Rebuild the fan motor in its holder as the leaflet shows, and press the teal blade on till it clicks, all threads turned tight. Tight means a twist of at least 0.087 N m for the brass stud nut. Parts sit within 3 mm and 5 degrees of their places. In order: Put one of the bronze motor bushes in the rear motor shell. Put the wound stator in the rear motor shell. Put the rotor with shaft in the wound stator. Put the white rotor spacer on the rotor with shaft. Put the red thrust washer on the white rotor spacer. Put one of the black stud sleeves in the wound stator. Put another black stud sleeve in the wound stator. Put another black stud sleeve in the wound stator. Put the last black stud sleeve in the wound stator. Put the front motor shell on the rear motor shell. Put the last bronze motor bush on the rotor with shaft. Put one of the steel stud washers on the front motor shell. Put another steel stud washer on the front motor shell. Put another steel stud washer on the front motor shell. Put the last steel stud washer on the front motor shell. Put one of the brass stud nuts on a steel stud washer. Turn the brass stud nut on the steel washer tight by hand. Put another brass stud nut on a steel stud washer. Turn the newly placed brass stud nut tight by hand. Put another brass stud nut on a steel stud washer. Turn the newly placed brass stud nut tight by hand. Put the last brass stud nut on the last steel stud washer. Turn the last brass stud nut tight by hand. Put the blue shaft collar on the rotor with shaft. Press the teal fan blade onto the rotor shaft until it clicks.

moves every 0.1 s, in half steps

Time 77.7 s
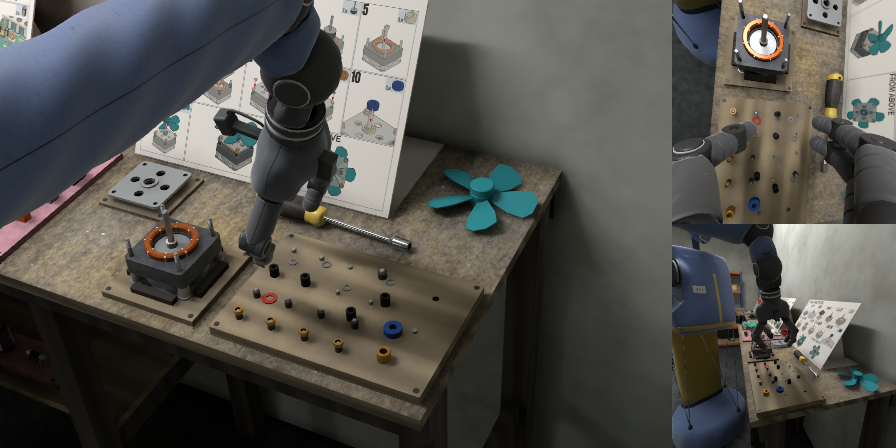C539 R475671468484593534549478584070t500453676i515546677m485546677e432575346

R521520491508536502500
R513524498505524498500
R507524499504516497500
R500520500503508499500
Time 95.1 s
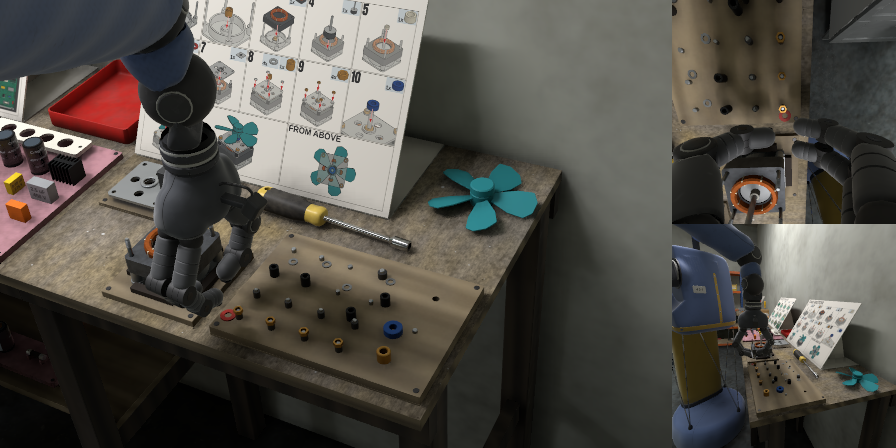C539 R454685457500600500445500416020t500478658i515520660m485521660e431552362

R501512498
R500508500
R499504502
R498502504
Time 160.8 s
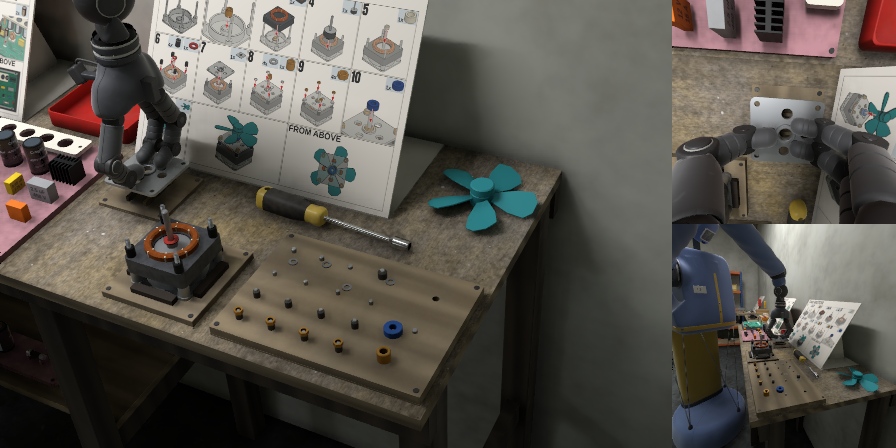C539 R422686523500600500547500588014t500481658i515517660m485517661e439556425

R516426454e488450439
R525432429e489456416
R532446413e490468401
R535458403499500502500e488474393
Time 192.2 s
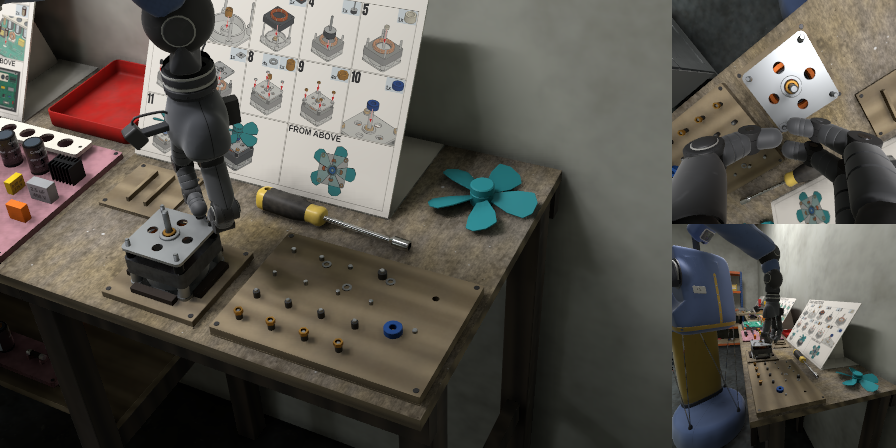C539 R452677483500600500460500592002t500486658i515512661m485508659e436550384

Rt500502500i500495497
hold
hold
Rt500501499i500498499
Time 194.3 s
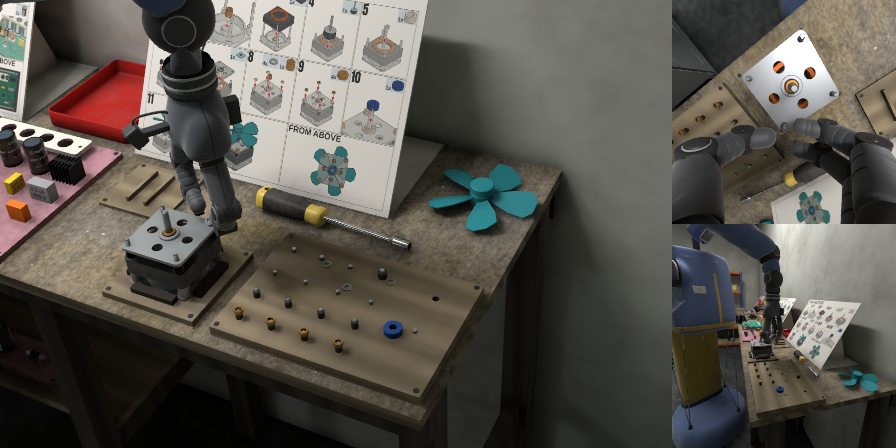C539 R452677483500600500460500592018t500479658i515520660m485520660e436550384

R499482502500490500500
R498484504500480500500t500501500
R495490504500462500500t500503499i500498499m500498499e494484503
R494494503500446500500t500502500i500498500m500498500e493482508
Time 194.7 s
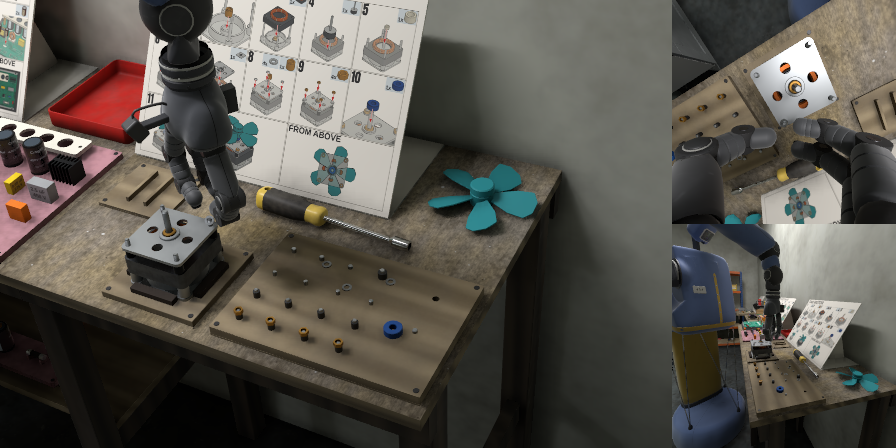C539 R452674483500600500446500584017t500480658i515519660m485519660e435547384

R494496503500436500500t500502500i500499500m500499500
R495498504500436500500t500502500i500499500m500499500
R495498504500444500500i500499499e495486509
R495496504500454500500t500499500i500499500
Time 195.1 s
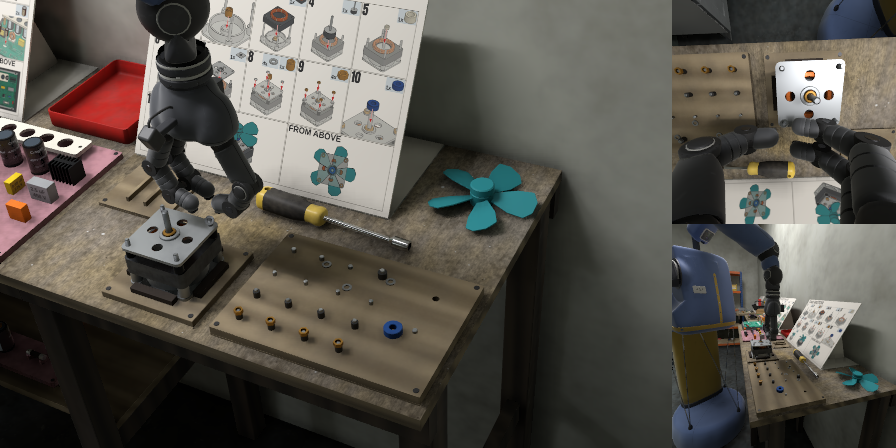C539 R451674483500600500417500555013t500482658i515518660m485518660e433543386

R495496504500464500500
R496498503500474500500
R497500501500482500500
R499500502500488500500
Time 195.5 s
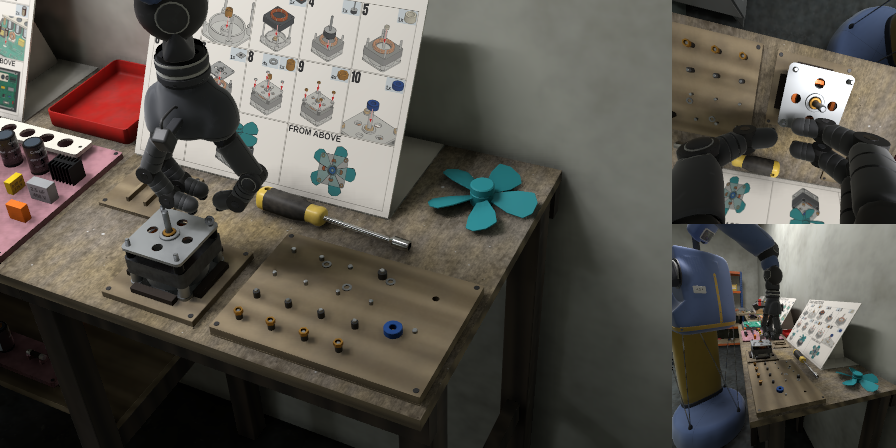C539 R451674484500600500406500533014t500481658i515517660m485518660e433541387

R499502502500494500500
R496502503500496500500
R496502503
R499502502
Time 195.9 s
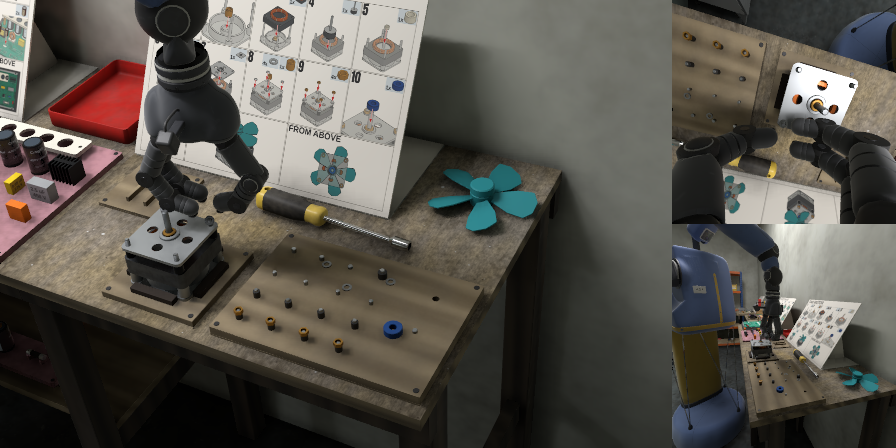C539 R451675484500600500404500528014t500481658i515517660m485518660e433542387

hold
hold
hold
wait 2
R497504501
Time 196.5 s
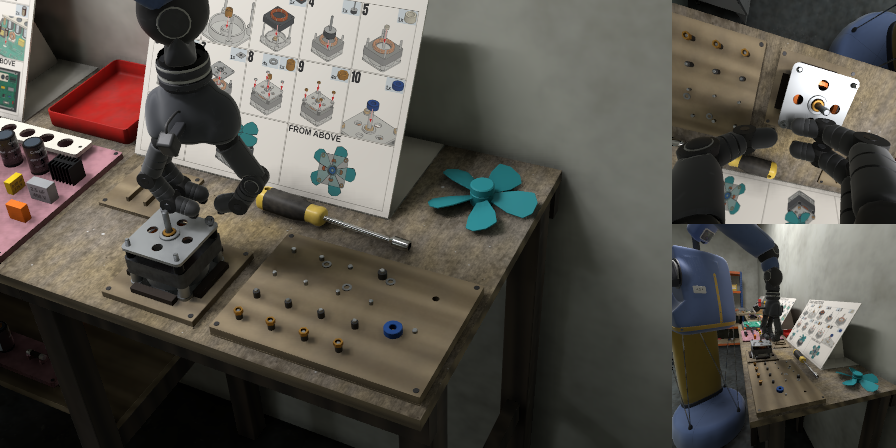C539 R451675484500600500404500528014t500481658i515517660m485518660e433542387

R497508501
R496510503
R498506504e503504504
R499504502
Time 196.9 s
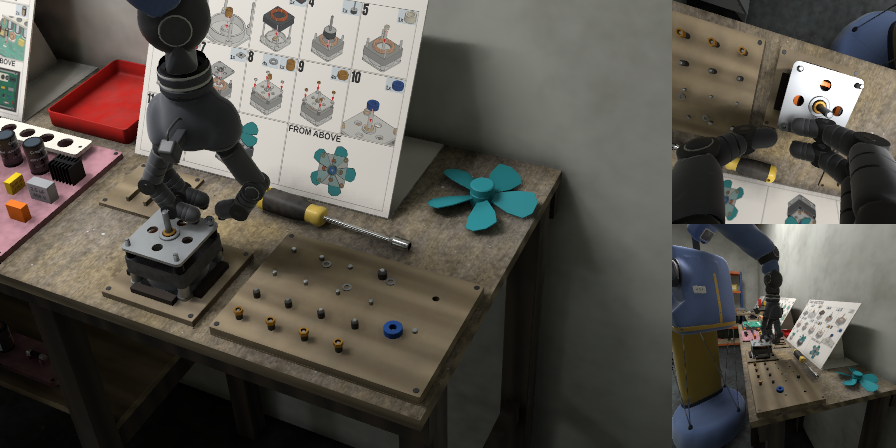C539 R451678484500600500404500528014t500481658i515517660m485518660e434543388

hold
R497500501
Rt500504500i500496500m500496500
Rt500505500i500495500
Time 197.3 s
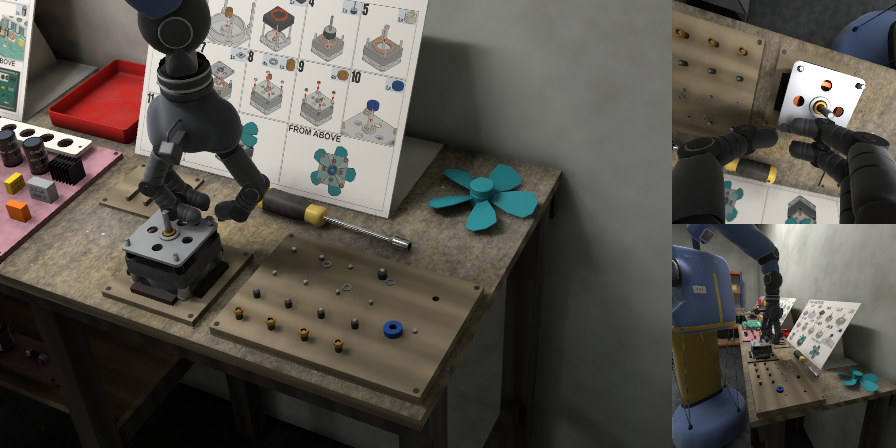C539 R451678484500600500404500528013t500482658i515517660m485517660e434543388

Ri500495500m500496500
Rt500504500i500495500m500495500
Ri500495500
Rt500498500i500500499m500495500
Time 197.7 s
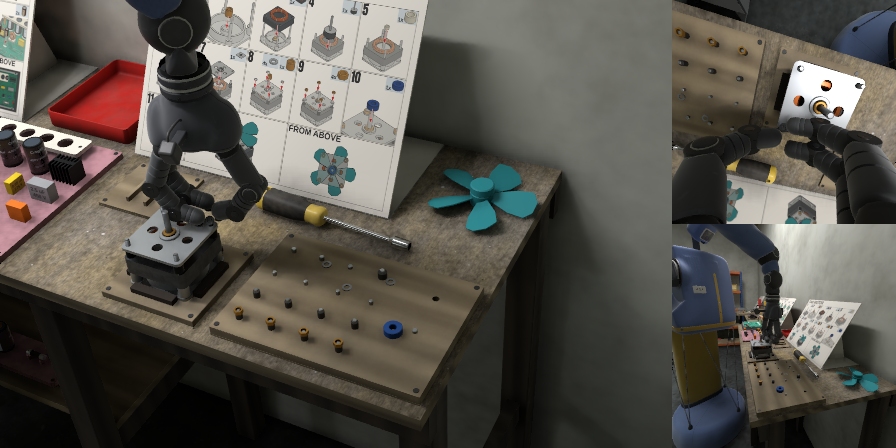C539 R451678484500600500404500528003t500486659i515512661m485512660e434543388

Ri500500499m500495500
Rt500501499i500498499m500500499
Rt500504499i500497499m500501499
hold
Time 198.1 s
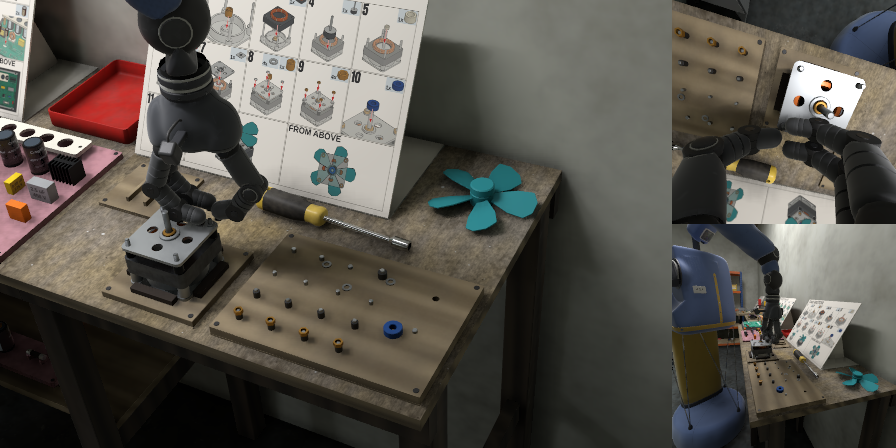C539 R451678484500600500404500528000t500487658i515510660m485509659e434543388

Rt500505500i500496500m500497501
Rt500504501m500497501
Rt500499501i500501501m500501501
Rt500501498i500499498m500501499
R497496501i500499498
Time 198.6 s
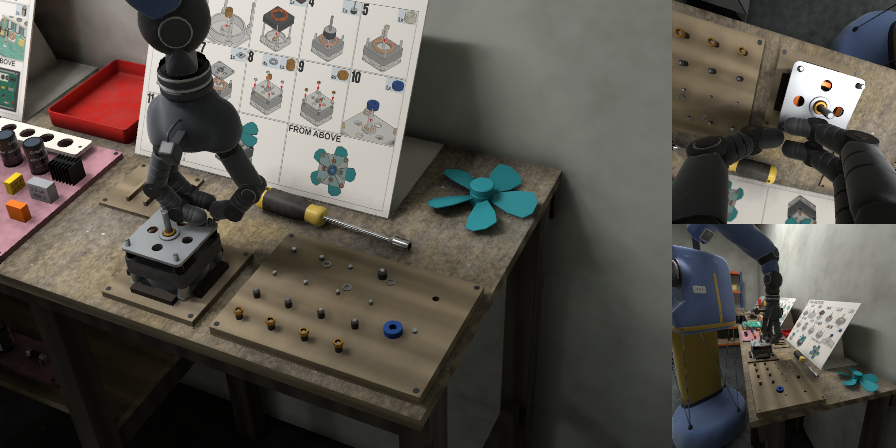C539 R451678484500600500404500528000t500488658i515509660m485509659e434543388

R497492501t500503498i500497499m500498499
R498490504t500503499
R498492504
R499492502
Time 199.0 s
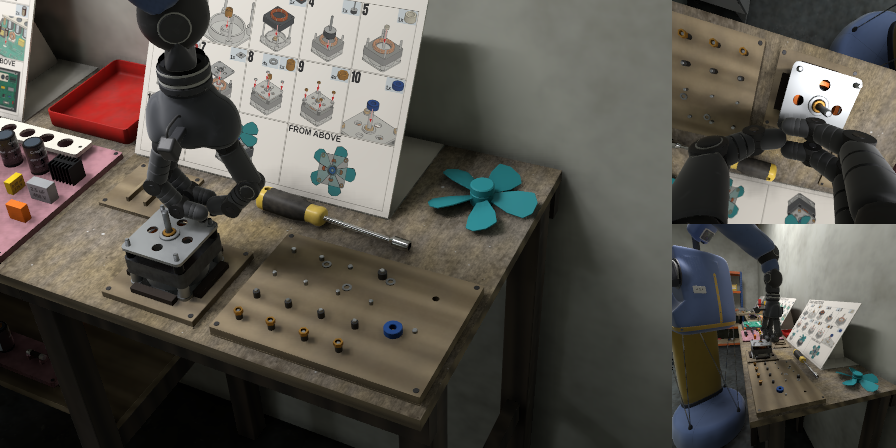C539 R451677484500600500404500528000t500491657i515507659m485507659e433542388

R497492501
R497492501
R497494501
R499494502
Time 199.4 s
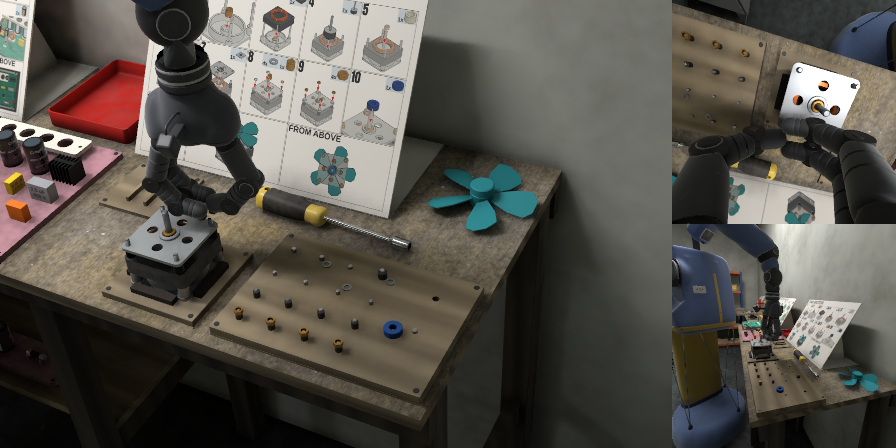C539 R451676484500600500404500528000t500491657i515507659m485507659e433542387

hold
R498496504
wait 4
Rt500499500i500501500m500501500
Rt500496501i500504501m500504501
Rt500493501i500508501m500508501
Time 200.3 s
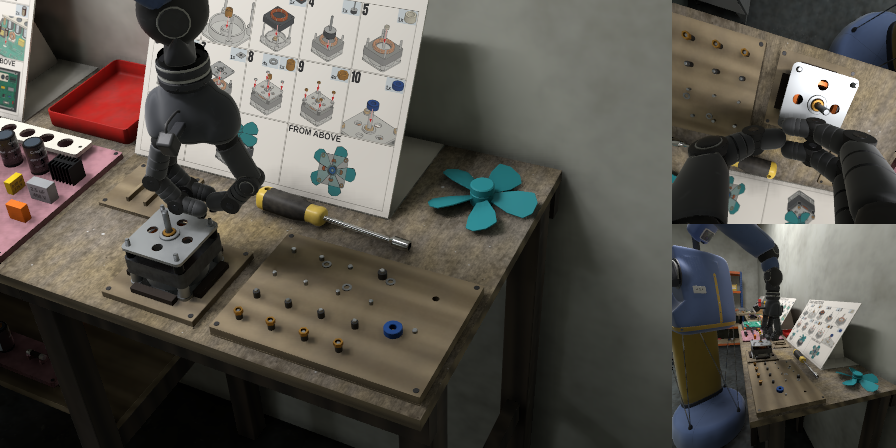C539 R451675484500600500404500528000t500490657i515508659m485508659e433542387

Rt500492501i500509501m500508501
hold
hold
hold
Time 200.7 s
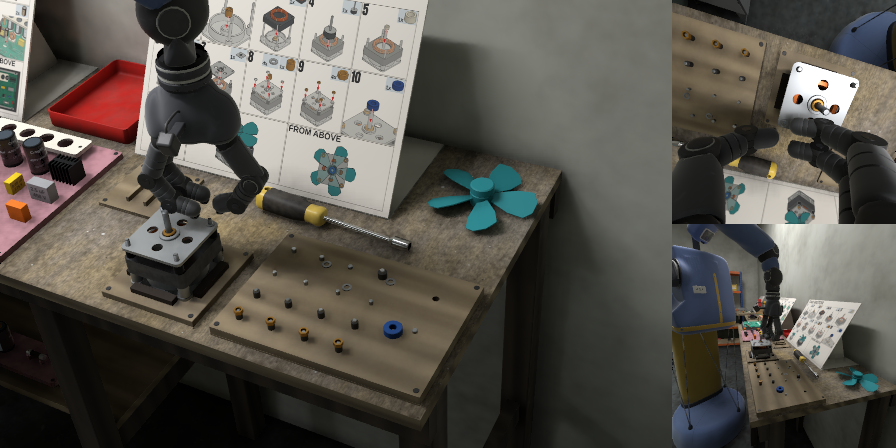C539 R451675484500600500404500528010t500483658i515516660m485515660e433542387

hold
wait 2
R503484499500504500500
R512474495500512500500
R527482488500526500500
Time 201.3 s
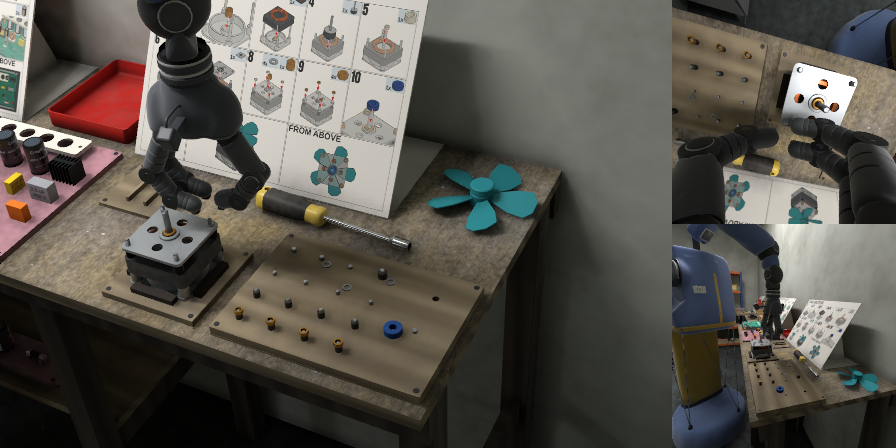C539 R452673483500600500405500532011t500482658i515516660m485516660e432541386

R543498480500538500500e504514484
R557510474500548500500
R565516472498556499500
R568520471498558499500
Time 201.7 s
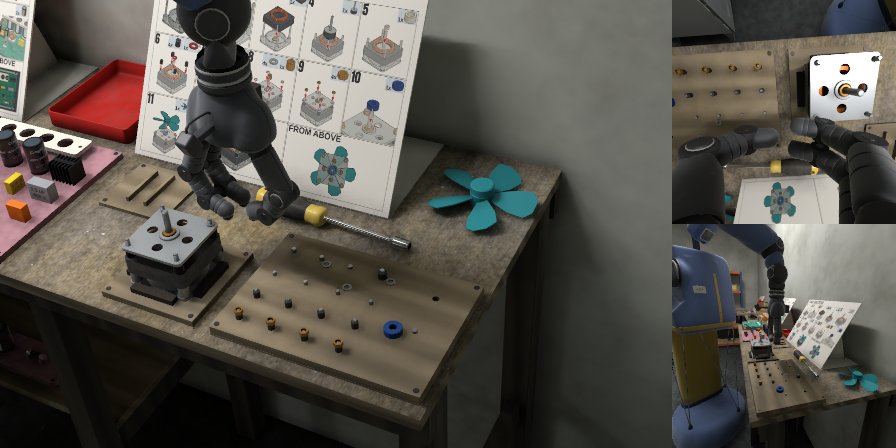C539 R462674479499600500418499558011t500482658i515516660m485516660e434545382

R568518471499558497500
R567518468499560497500e512536486
R566516470498558499500e512534491
R563516473498554499500e513536493
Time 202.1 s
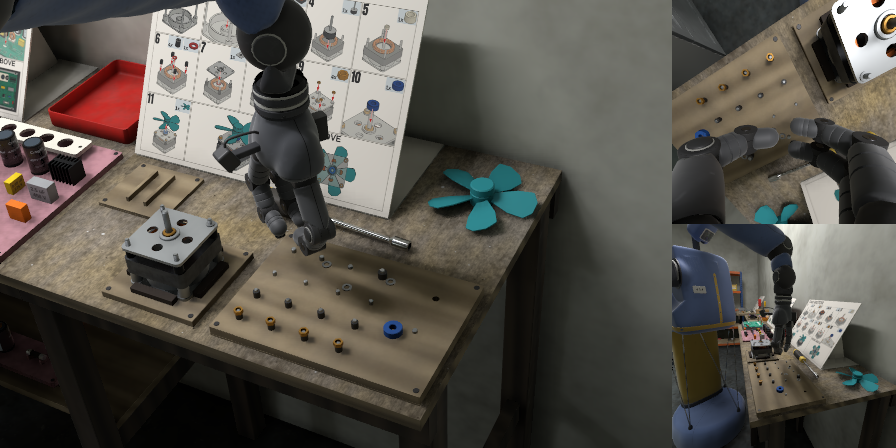C539 R478678472499600500451499587011t500482658i515516660m485516660e437553379

R557516474499550497500e512534495
R548516478499542497500e509528496
R539514483499534497500
R526514489499524497500
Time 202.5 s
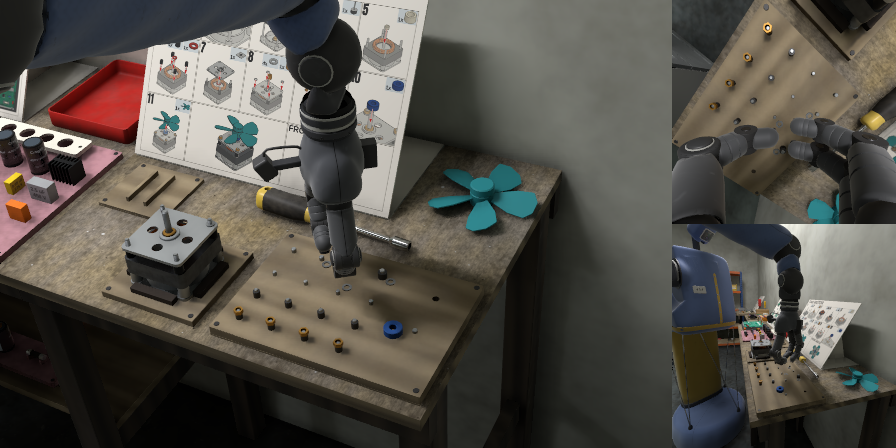C539 R490682467499600500484500599011t500482658i515516660m485516660e438559378

R515518494499516497500
R508516498498508499500
R503514499500504500500
R499508502
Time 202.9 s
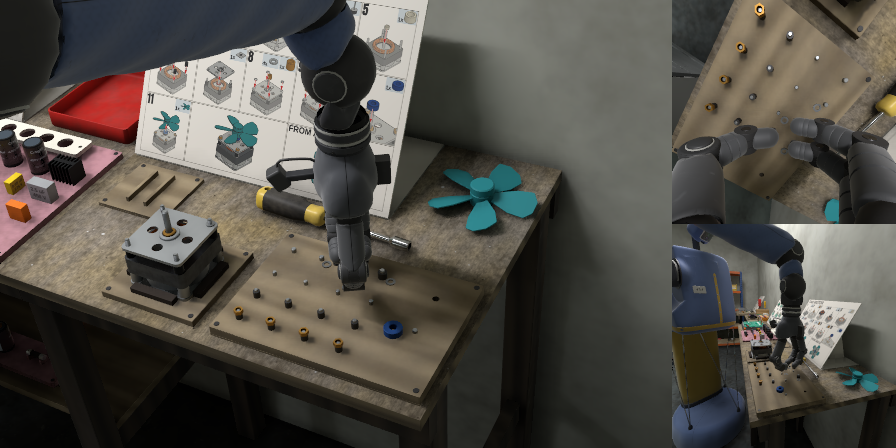C539 R493687465499600500495500600011t500482658i515516660m485516660e440562378

R499506502
R499502502
R497502501
hold
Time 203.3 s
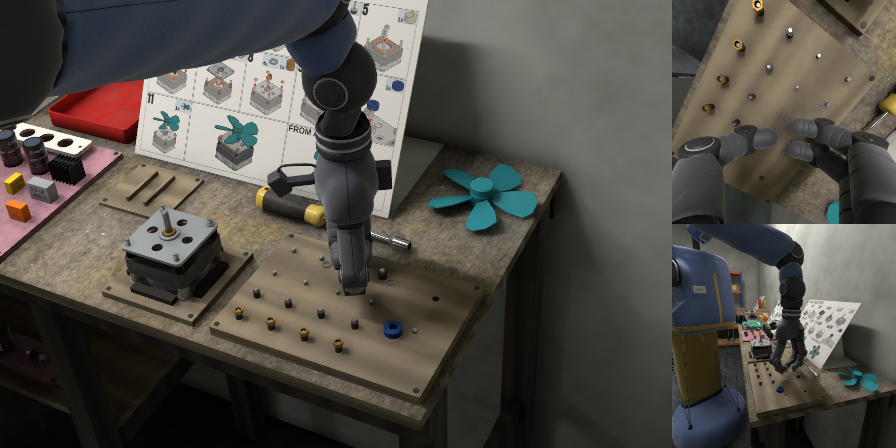C539 R494688465499600500495500600011t500482658i515516660m485516660e440563378

hold
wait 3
R499500502
R499504502
R497506501
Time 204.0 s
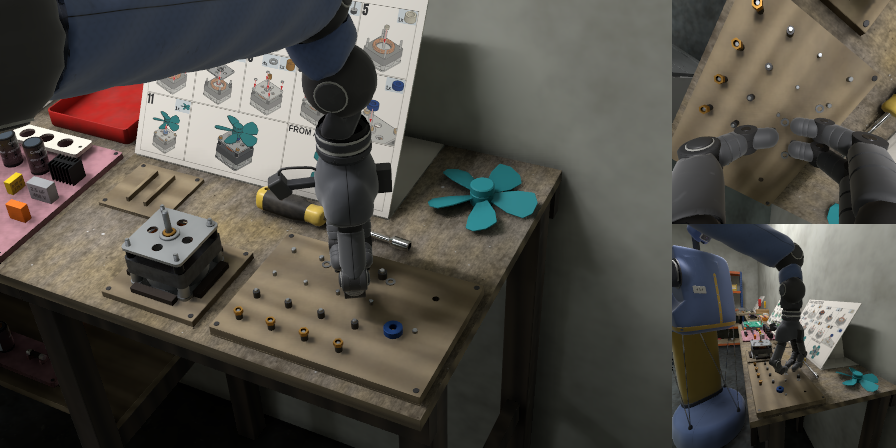C539 R494689465499600500495500600011t500482658i515516660m485516660e440564378

R497508501
R499508502
R498508504
R496506503
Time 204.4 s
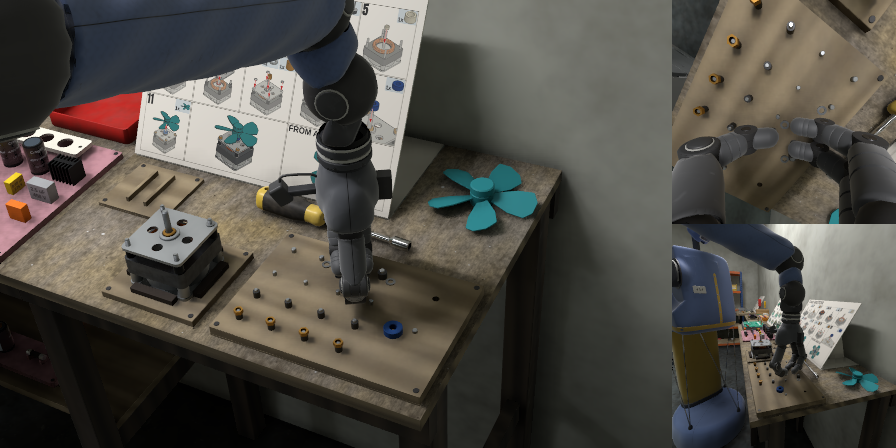C539 R494691465499600500495500600011t500482658i515516660m485516660e441565378

R497506501
R499506502
R499504502
R497502501
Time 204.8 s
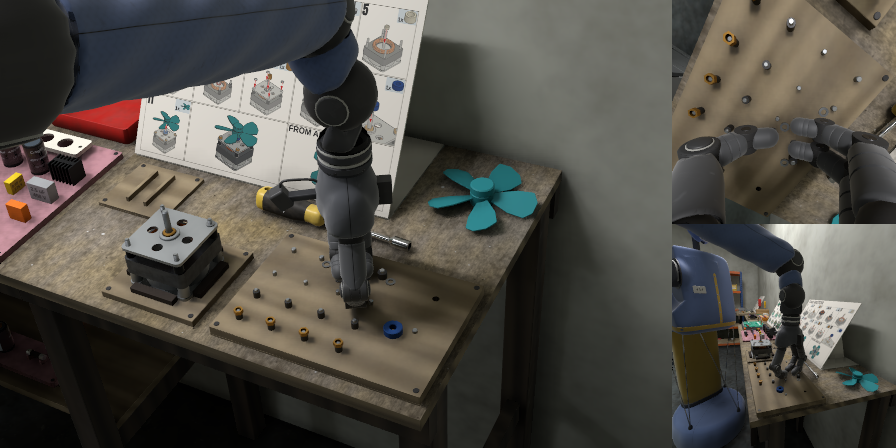C539 R494693465499600500495500600011t500482658i515516660m485516660e441566378

R497502501
R497502501
R499502502
hold
R497498501
Rm500501501
R499498502
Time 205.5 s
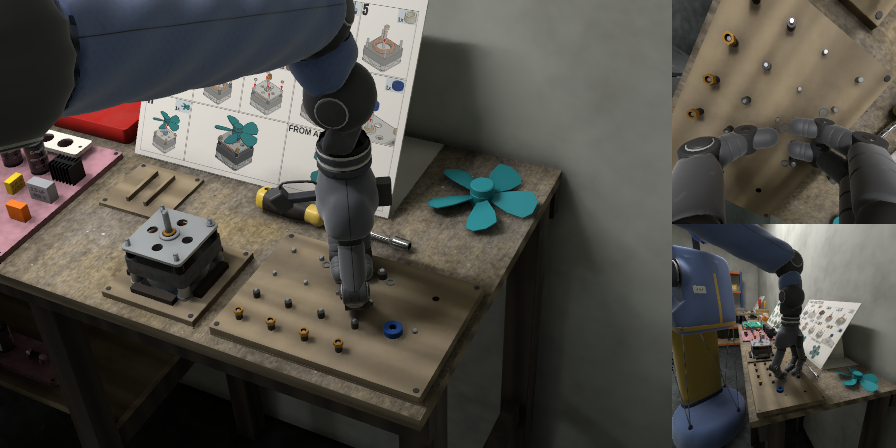C539 R493693465500600500495500600011t500482658i515516660m485516660e441567378

hold
Rm500501501
hold
Rm500502501
hold
Rt500505500i500495500m500496500
hold
Rt500505500i500495500m500495500
Rt500504500i500495500m500495500
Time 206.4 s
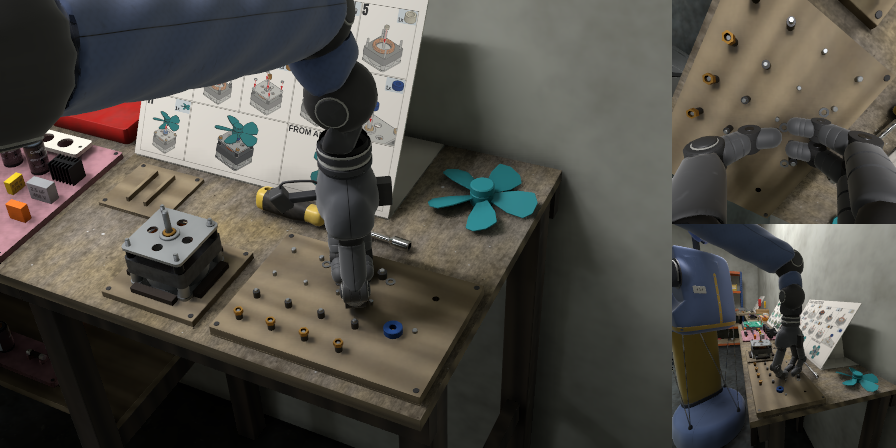C539 R494693465500600500495500600004t500486658i515513660m485513660e441567378

Rt500499500i500499500m500495500
Rm500499500
Rt500501498i500498498
Rt500503499i500498499
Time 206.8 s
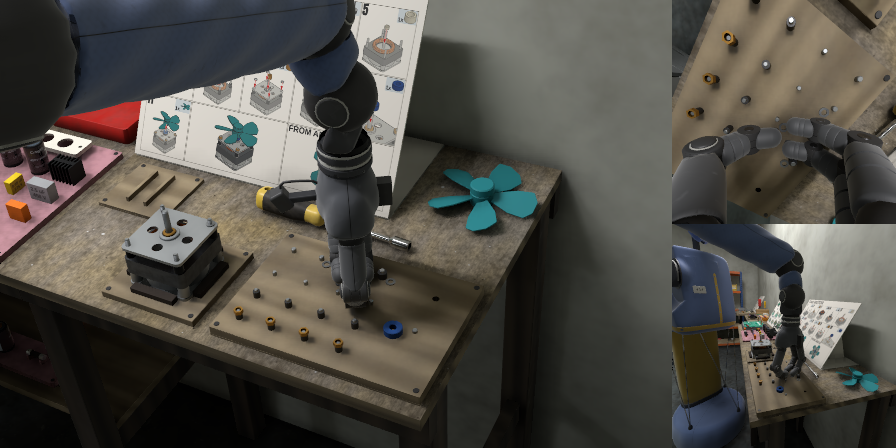C539 R494693465499600500495500600002t500485658i515512660m485509660e441567378

R499496502t500503499m500500499
R499490502
R499482502i500497499
R497476501
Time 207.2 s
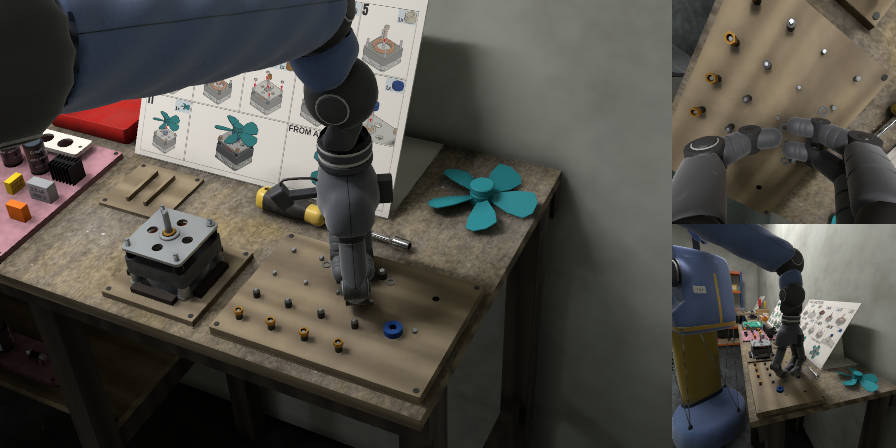C539 R494692465500600500495500600002t500486659i515513661m485509659e441566378

R497474501
R497476501
R499478502
R499482502
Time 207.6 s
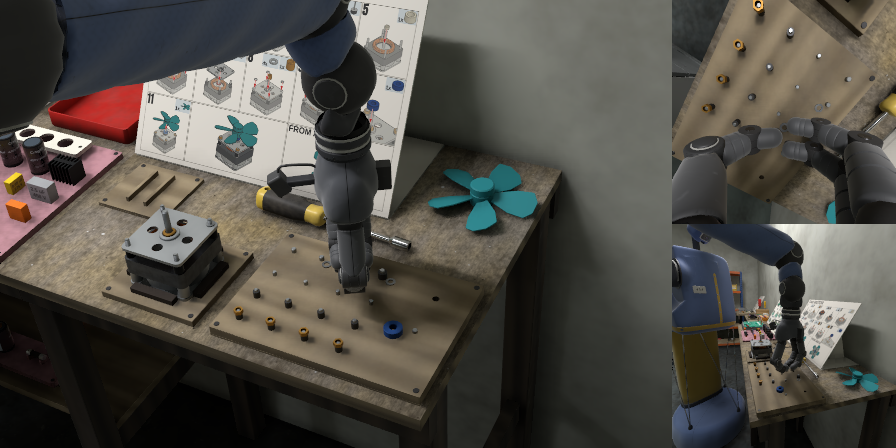C539 R494687465500600500495500600002t500486659i515513661m485509659e440564377

R498486504
hold
hold
R497498501
hold
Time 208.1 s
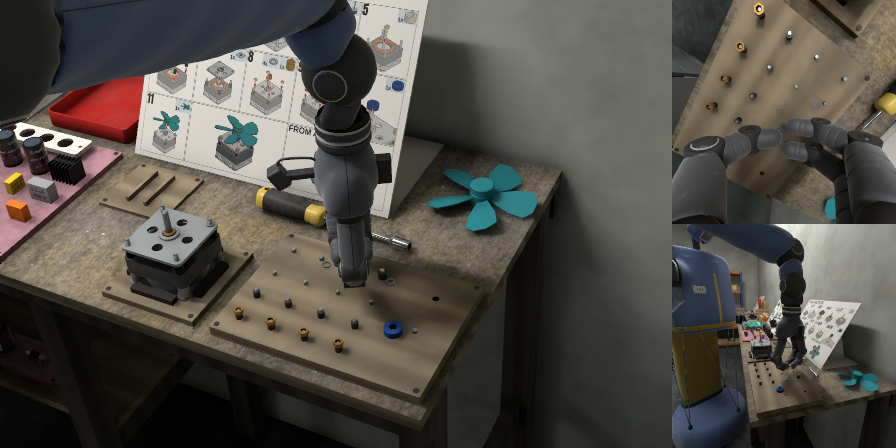C539 R494686465500600500495500600002t500486659i515513661m485509659e440563378

R497494501
R495482502498502499500
R487472502498506499500
R470466502500514500500
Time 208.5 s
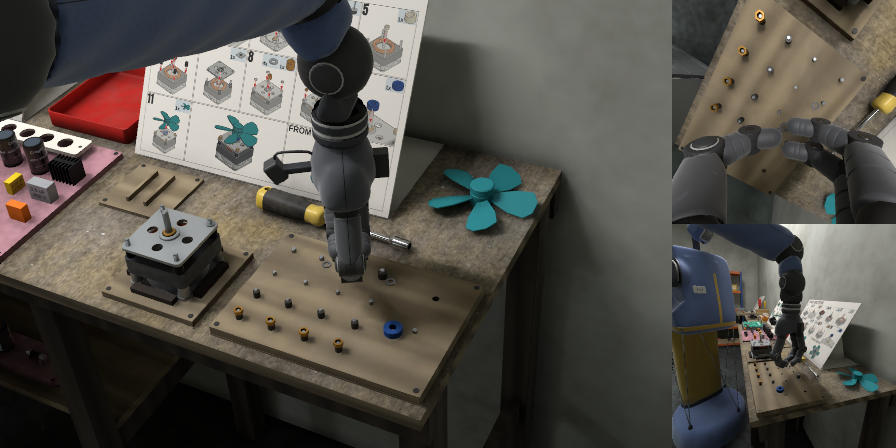C539 R493683465500600500497500600002t500486659i515513661m485509659e439561377

R448468499500522500500e489486474
R428472498500532500500e488488468
R416476500500538500500e489496466
R410478501500542500500e490500465
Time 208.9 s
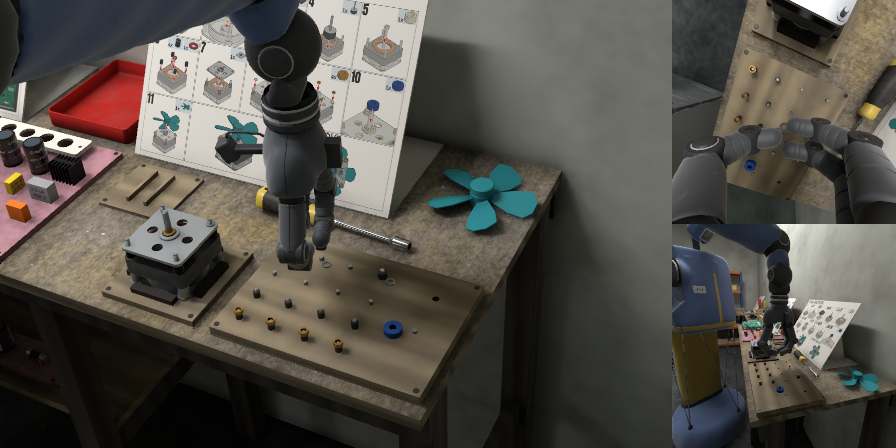C539 R479677464501600500520500598002t500486659i515513661m485509659e436558370

R413478501499542502500e485476478
R411478500499540502500e481464485
R413478501499540502500e484476480
R423480499501536503500e489494478
